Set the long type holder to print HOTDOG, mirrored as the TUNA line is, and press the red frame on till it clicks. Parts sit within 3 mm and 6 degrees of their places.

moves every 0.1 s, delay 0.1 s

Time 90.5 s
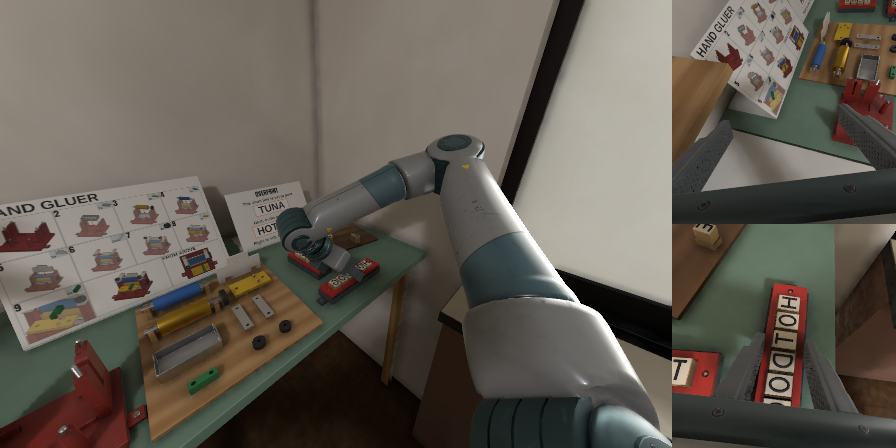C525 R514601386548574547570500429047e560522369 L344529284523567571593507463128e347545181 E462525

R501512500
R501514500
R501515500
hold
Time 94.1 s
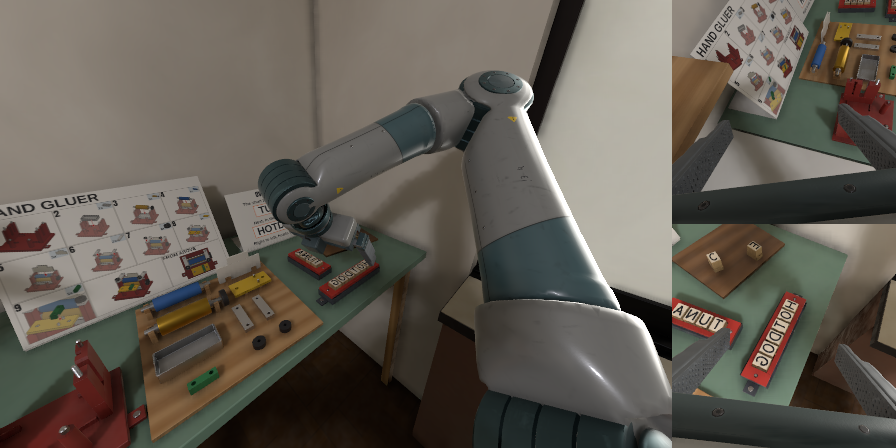C525 R507574369531574559588500453128e562499356 L344530284523567571593507463128e347545181 E462525

hold
hold
hold
hold
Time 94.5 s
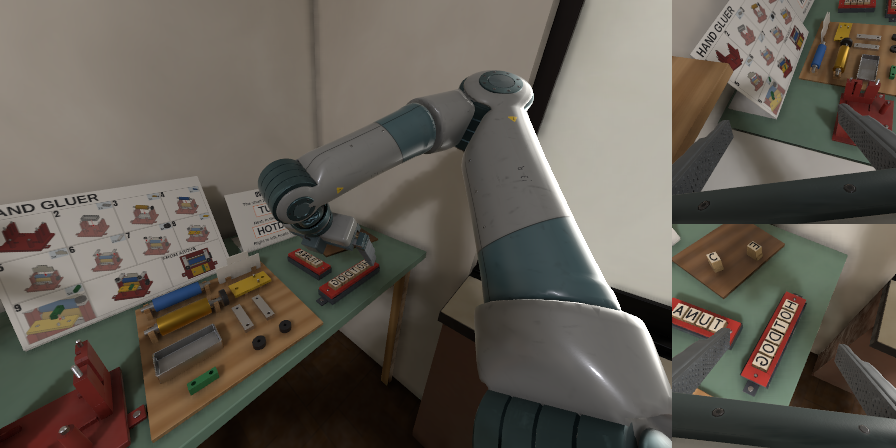C525 R507574369531574559588500453128e562498356 L344530284523567571593507463128e347545181 E462525

hold
hold
hold
hold
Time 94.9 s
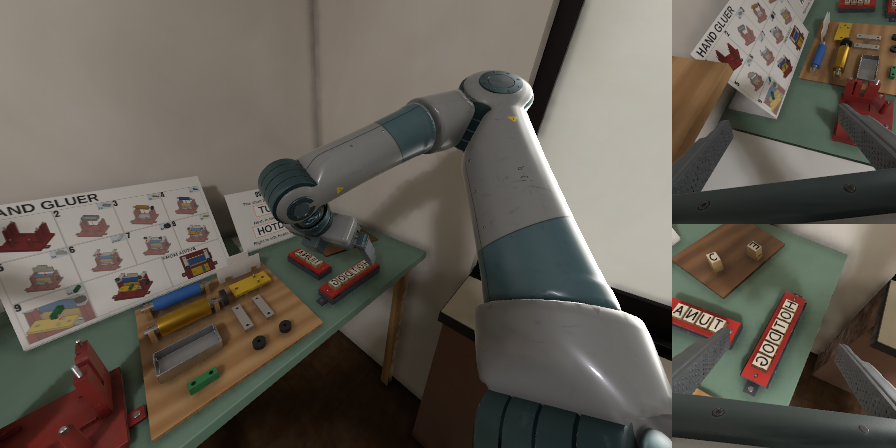C525 R507574369531574559588500453128e562498356 L344530284523567571593507463128e347545181 E462525

done
